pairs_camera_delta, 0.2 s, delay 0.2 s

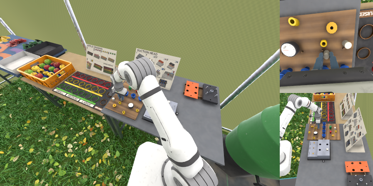R -158 44 873, 1 65 76, -91 -31 27, 19. Base. Camera 737, 0 -64 -76

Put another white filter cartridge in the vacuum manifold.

position x=+20 y=-31 z=-28 grip=-19
